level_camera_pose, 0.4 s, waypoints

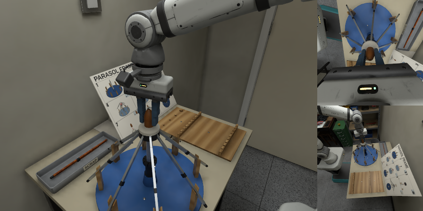R -23 291 429, 0 100 0, -92 0 39, 25. Base. Camera 537, 0 50 86, 100 -1 0
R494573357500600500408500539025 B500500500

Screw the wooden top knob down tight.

R494573357500600501475499597012
